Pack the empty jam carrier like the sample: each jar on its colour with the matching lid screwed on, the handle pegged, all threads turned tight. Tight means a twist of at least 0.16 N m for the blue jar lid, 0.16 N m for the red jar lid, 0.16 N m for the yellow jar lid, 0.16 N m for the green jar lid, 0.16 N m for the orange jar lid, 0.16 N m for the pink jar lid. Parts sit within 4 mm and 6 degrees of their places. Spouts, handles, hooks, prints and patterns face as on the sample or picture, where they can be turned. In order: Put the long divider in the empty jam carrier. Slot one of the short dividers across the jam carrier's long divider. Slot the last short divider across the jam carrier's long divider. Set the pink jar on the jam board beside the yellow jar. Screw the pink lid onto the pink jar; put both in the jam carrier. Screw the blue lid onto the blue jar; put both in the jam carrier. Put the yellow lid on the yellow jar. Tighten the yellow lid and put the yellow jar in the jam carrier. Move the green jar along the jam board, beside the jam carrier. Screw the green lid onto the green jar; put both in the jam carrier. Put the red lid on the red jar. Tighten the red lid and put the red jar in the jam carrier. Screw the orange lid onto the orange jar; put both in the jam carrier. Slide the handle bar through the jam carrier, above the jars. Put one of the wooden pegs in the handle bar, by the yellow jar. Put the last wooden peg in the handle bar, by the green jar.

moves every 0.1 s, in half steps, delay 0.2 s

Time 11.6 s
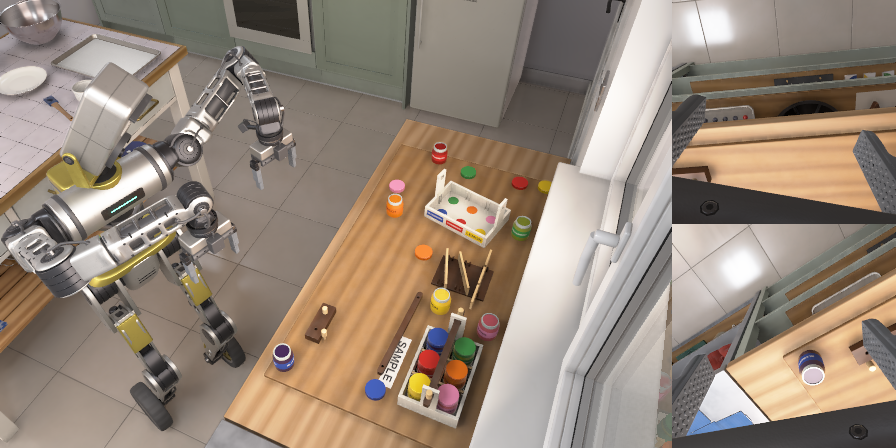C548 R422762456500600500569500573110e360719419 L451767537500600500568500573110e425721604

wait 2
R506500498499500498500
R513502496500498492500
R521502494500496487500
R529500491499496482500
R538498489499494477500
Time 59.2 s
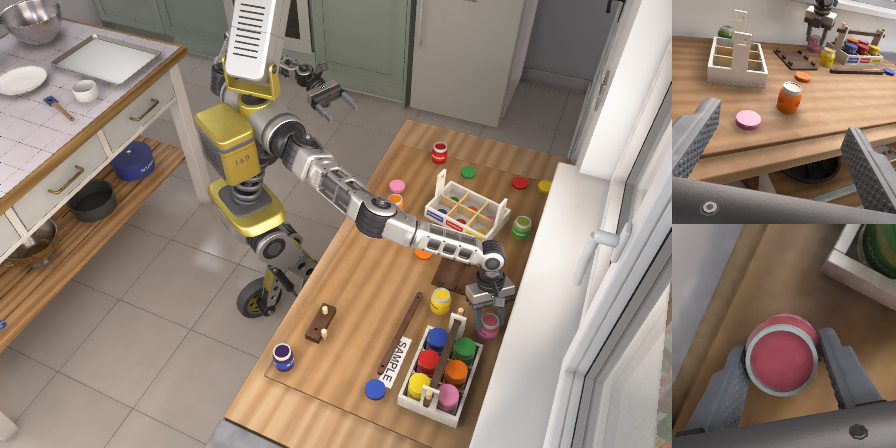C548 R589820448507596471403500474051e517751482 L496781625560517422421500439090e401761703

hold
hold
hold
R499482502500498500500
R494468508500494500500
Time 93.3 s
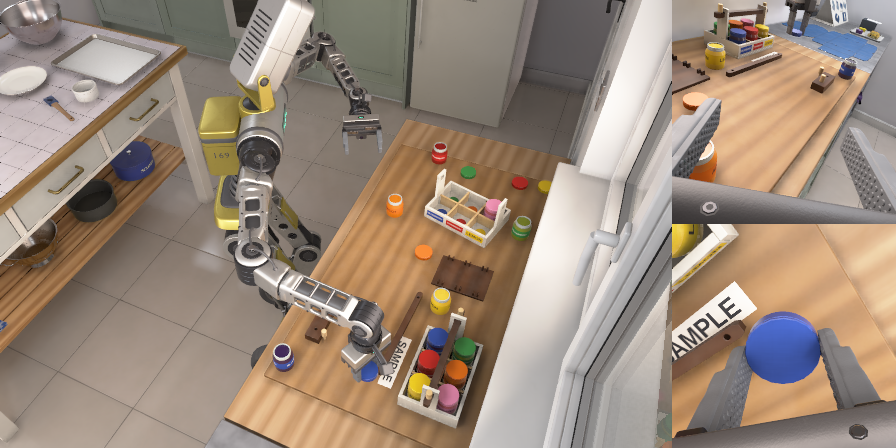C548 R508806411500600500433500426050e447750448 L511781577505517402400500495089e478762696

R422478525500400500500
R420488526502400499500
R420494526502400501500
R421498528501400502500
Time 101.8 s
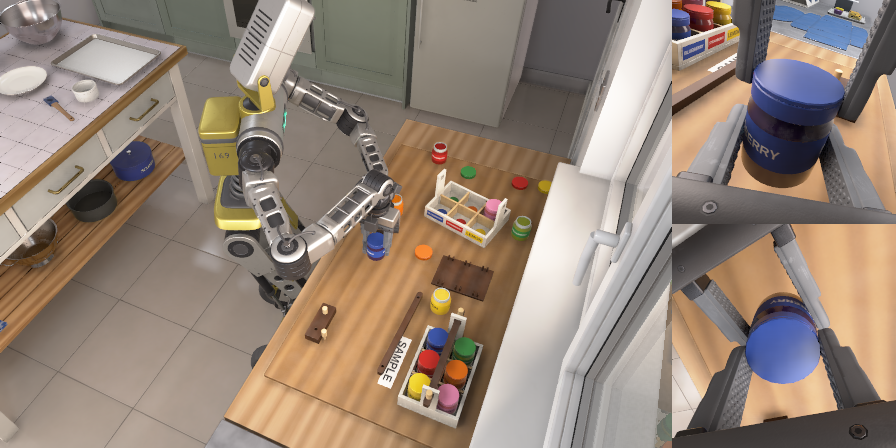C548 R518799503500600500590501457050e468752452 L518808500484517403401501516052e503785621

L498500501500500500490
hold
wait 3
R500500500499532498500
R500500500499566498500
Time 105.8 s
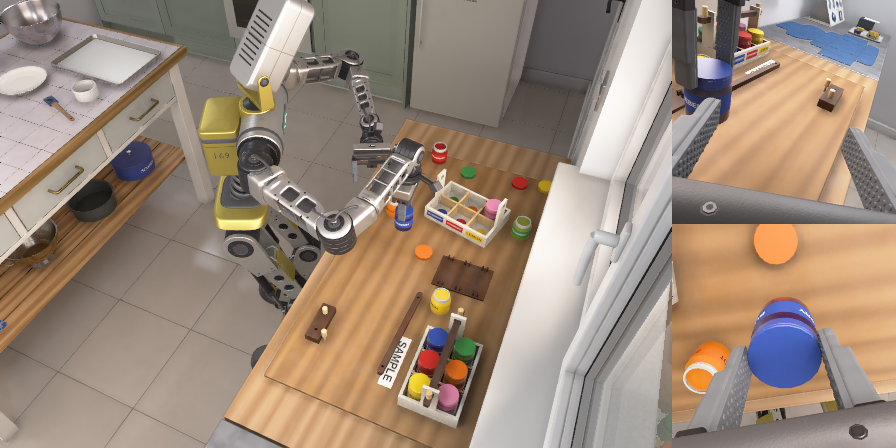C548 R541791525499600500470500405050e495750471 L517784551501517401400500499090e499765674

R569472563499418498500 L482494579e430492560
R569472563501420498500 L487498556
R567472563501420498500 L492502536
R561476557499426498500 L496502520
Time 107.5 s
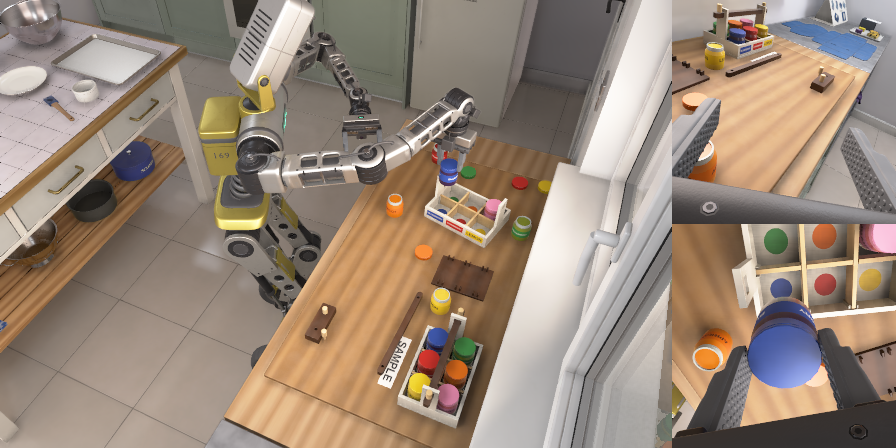C548 R573778555500600499585500447050e514739516 L511781577504517402400500496090e478762695

hold
R499526502501500504500
R497556505
R497582503501498504500 L500500500
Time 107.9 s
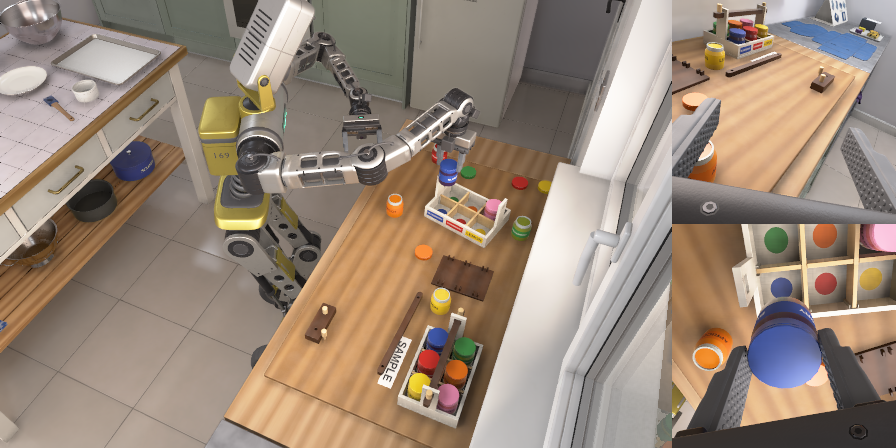C548 R572778555500600499585500447050e514739516 L511781577504517402400500496090e478762695

R498596501
R500594500
R500582500
R500564500
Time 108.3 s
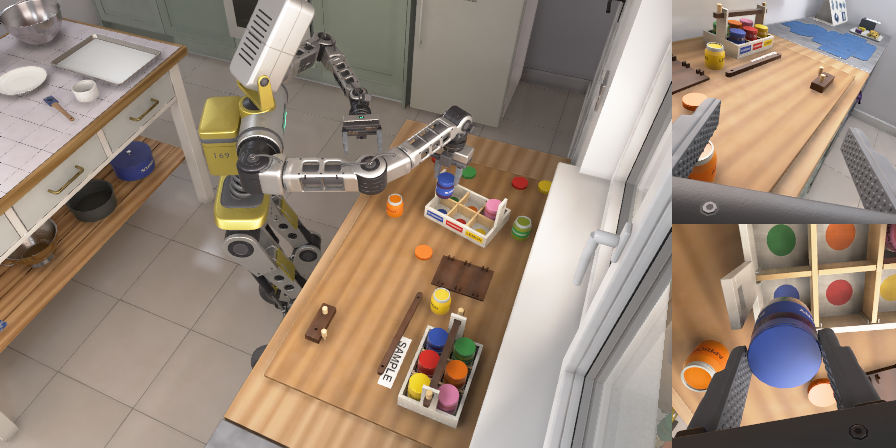C548 R572795556497600500585503447050e515748514 L511781577504517402400500496090e477762696

R498550501
R500532500
R500518500
R500508500
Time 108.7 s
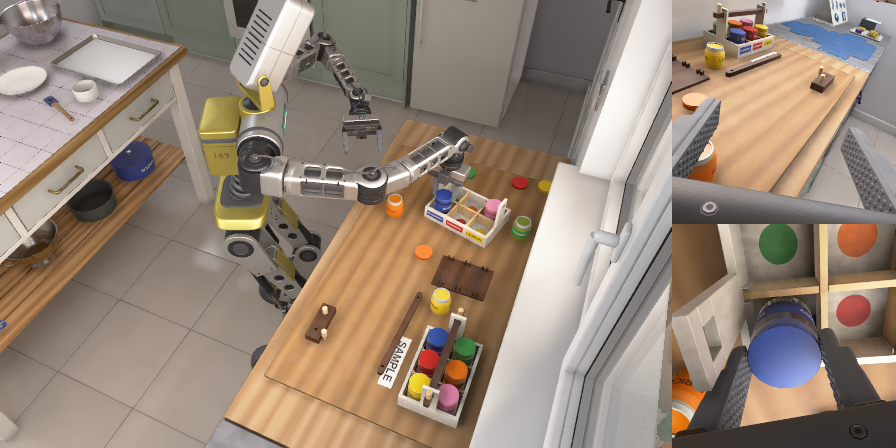C548 R572810556497600500585503447050e514756514 L511781577504517402400500496090e477762696

hold
hold
R500502500500500500510
R500502500500500500508
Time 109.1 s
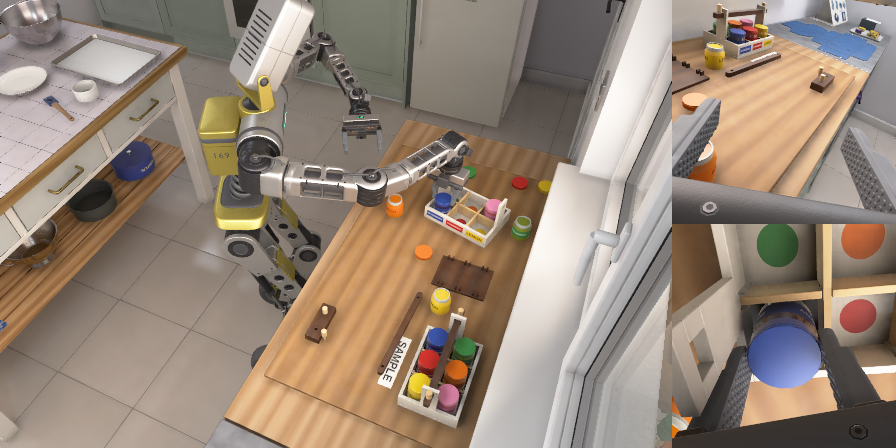C548 R572813556497600500585502447050e514757514 L511781577504517402400500496090e477762696

hold
hold
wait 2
R500482500
R496464495
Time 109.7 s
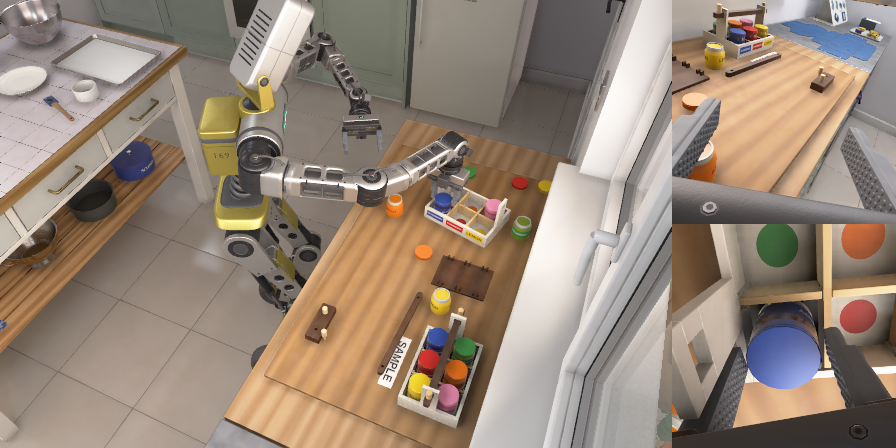C548 R572813556497600500585502447058e514757514 L511781577504517402400500496090e477762696

R480466466498496501500
R460478435494490502512
R443488408495486504500
R434494399495484504500
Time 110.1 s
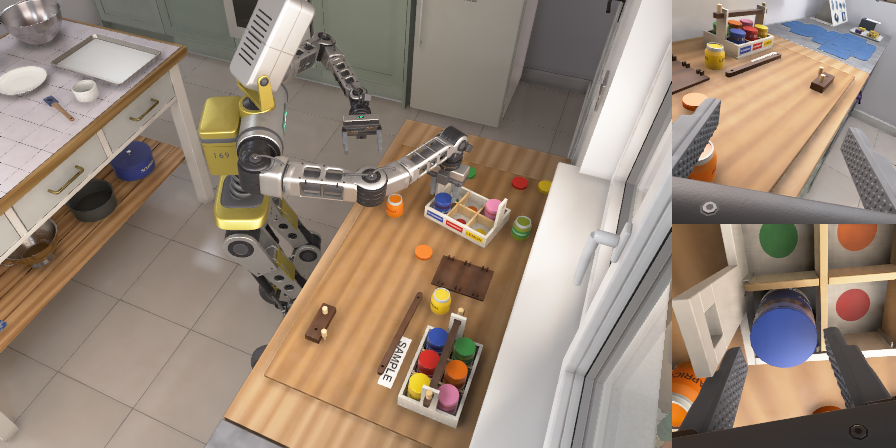C548 R570808553497600500586502449058e514755510 L511781577504517402400500496090e477762696

R431500393495484504500
R433502393495484504500
R433502393493484504500
R433500393493484504500
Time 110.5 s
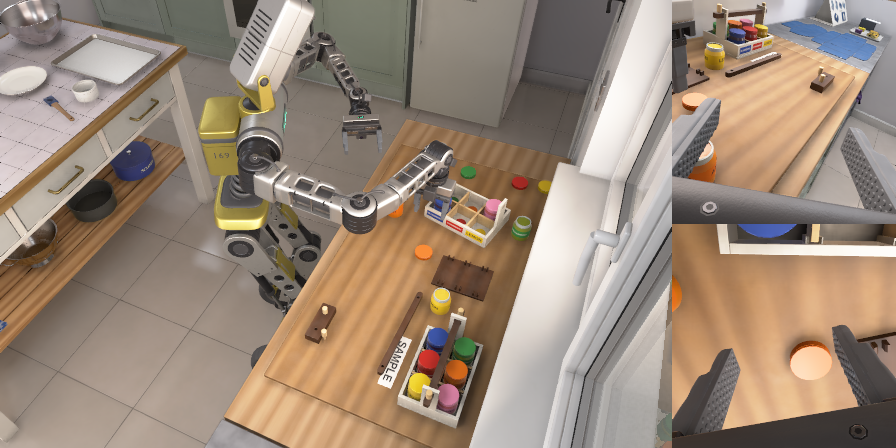C548 R559806535496600495590501457070e506754486 L511781577504517402400500496090e477762696

R433500393494484502500
R433502393494482502500
R433502393492482502500
R433500393492484502500
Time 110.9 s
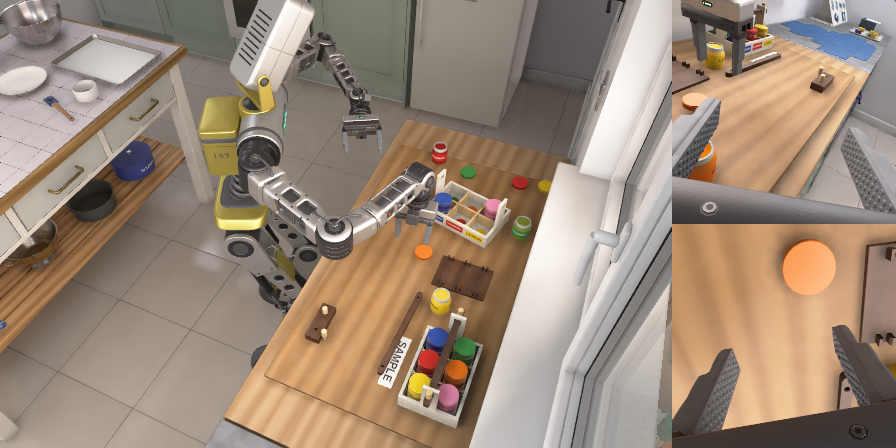C548 R542806508496599490595501470070e490754466 L511781577504517402400500496090e477762696

R433500395492484502500
R435500394494484502500
R435500394494484502500
R433500395492484502500
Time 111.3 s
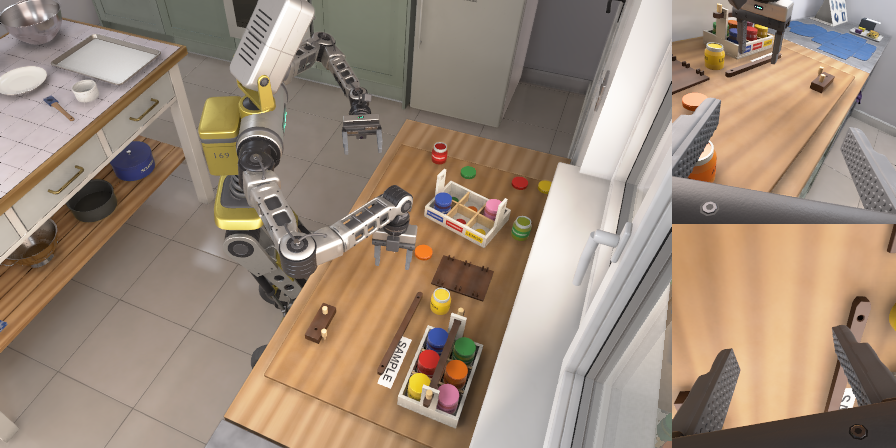C548 R527806485497599484598500483070e469752453 L511781577504517402400500496090e477762696

R435500394492484502500
R435500394494484500500
R435498394494484500500
R435498394494484500500e410492506
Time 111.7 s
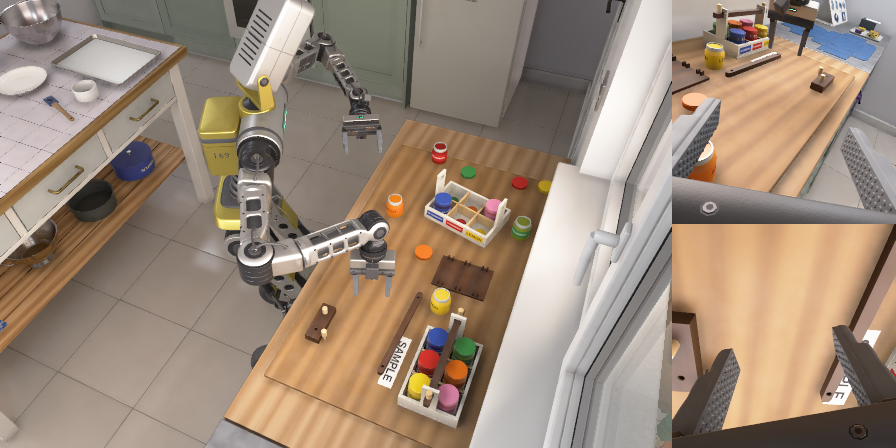C548 R512806462498598479600501495070e446749447 L511781577504517402400500496090e477762696

R436500396494484500500e416496513
R439502399494484500500e427494515
R444500410494486500500
R455500428494488500500
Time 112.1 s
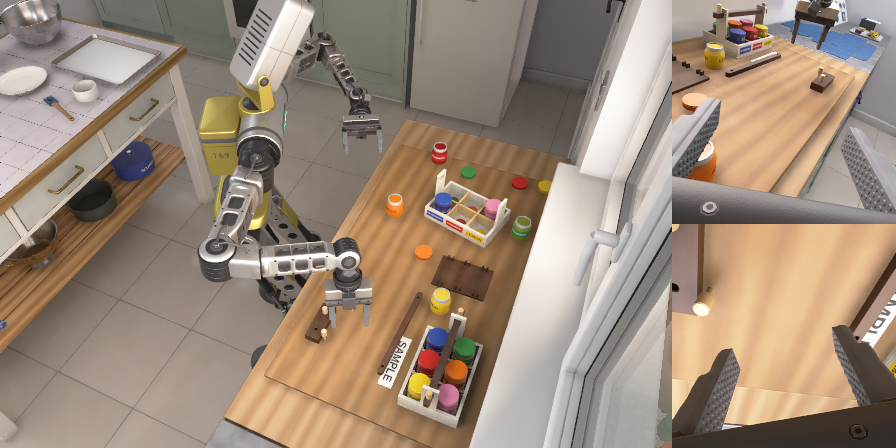C548 R498806438502597475600500507070e425747449 L511781577504517402400500496090e477762696

R469500451496492499500
R481500470
R492500486500498500500
hold
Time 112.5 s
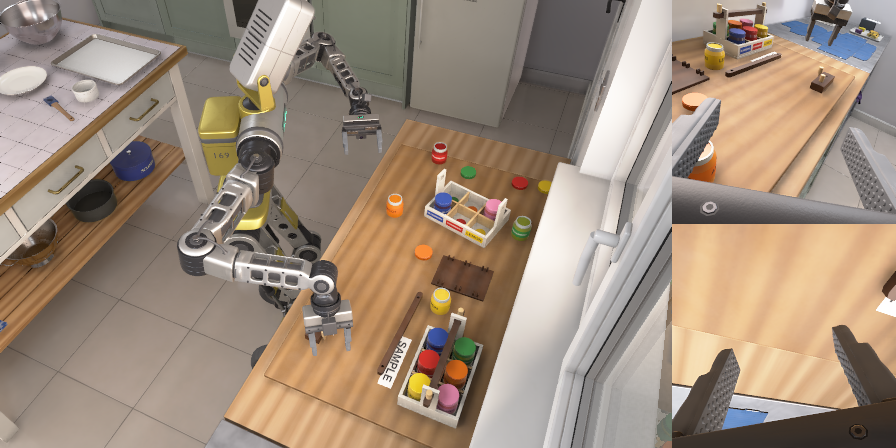C548 R489806423504596472599500515070e415745452 L511781577504517402400500496090e477762696

hold
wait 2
R502500501
hold
hold
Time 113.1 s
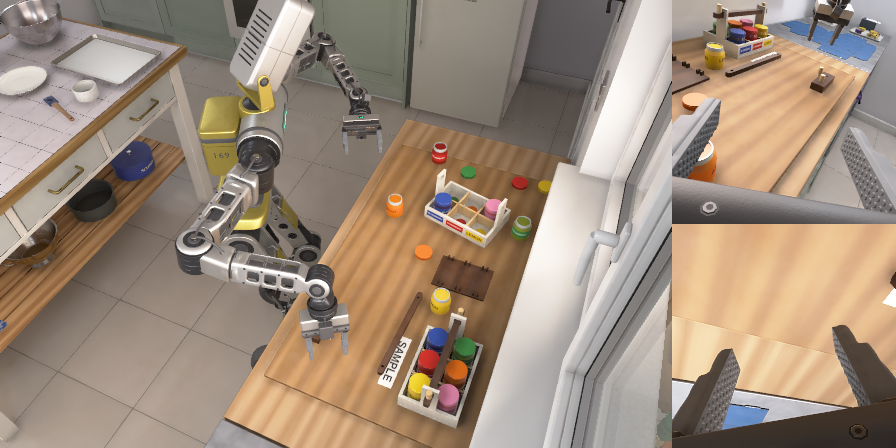C548 R487806420505596472599500517070e414745452 L511781577504517402400500496090e477762696

hold
B500500502
B500500508
B500500517
B500500526
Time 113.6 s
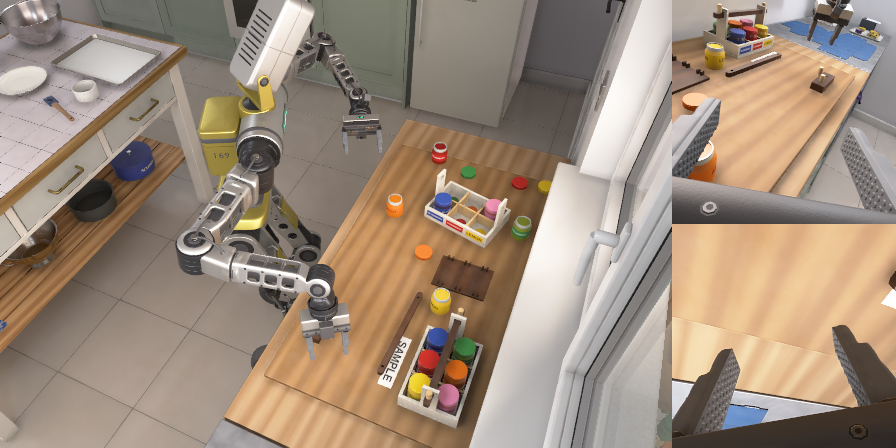C548 R488806421505596472599500517070e415745452 L511781577505517402400500495090e477762696

R502498501 B500500534
L501500502 B500500542
R502500501 B500500550
B500500556
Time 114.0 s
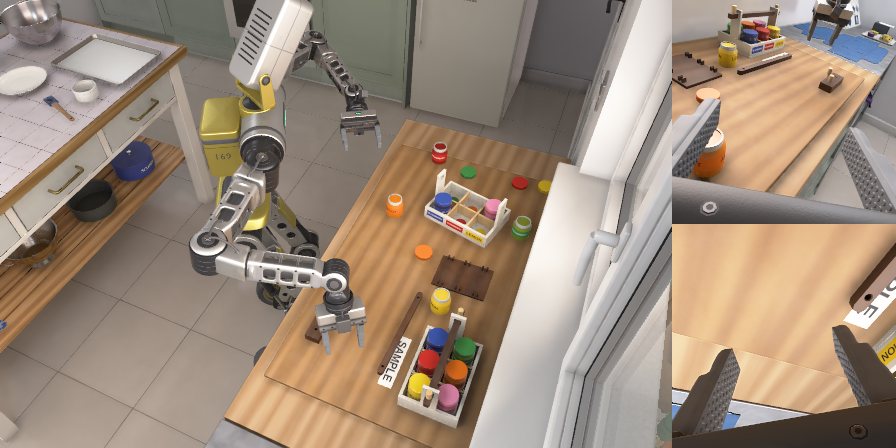C548 R499806426507596472597500524070e424745451 L511781583512517402401500488090e468762699

L500500500500498500500 B500500562
B500500568
R501500502 L498500501 B500500572
B500500575
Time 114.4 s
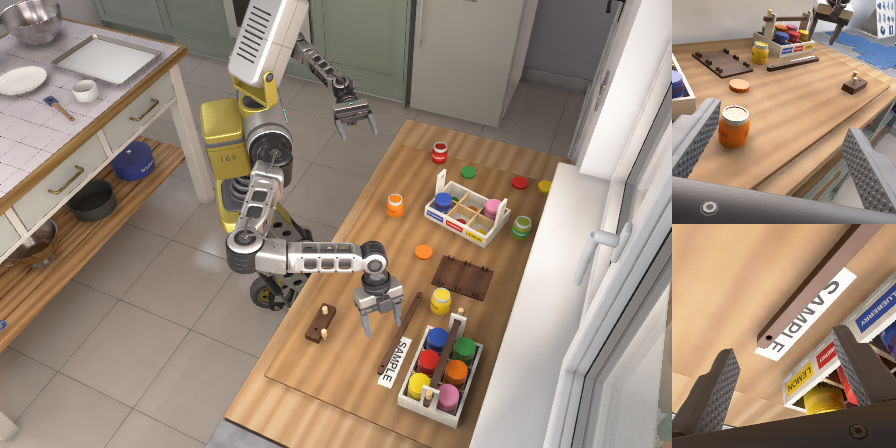C548 R520806438511596474593500538070e446745453 L509781596526517405404500474090e447762704

B500500578
L500500500 B500500581
B500500581
B500500581
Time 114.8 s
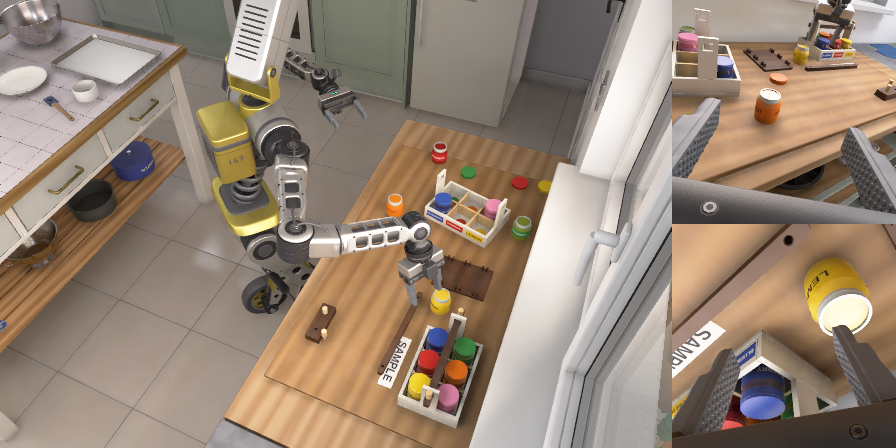C548 R549806462517596477582500558070e474745460 L503781614547517413412500452090e417762705

B500500579
B500500577
B500500574
B500500571
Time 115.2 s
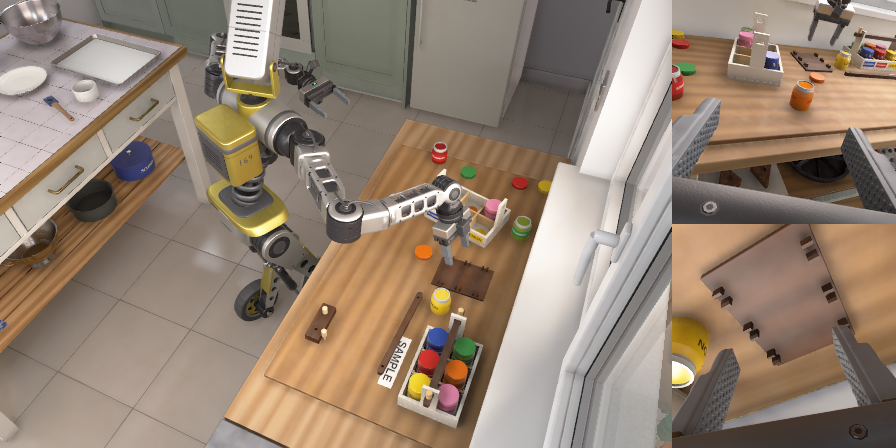C548 R576806500522596482563500578070e501745475 L490781633569517430429500430090e386762699

B500500566
B500500560
B500500553
R499500498 B500500546
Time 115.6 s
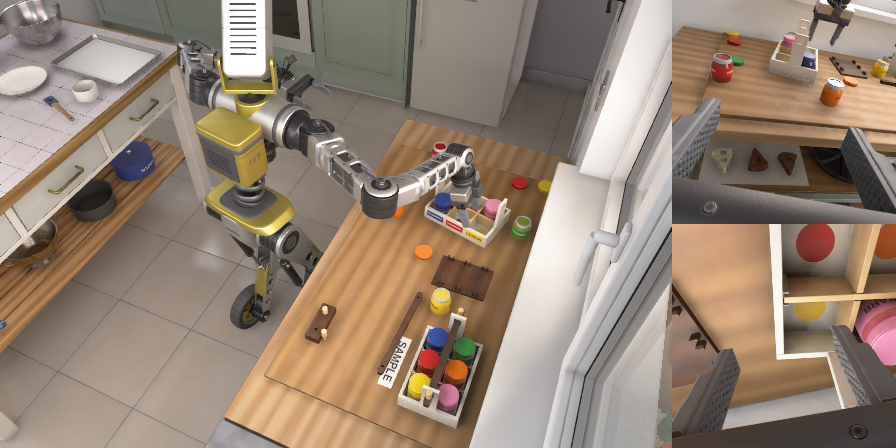C548 R588806531525596487546500589070e522745494 L478781644582517445444500417090e360762687

B500500538
L502500499 B500500530
B500500522
R501500498 B500500513
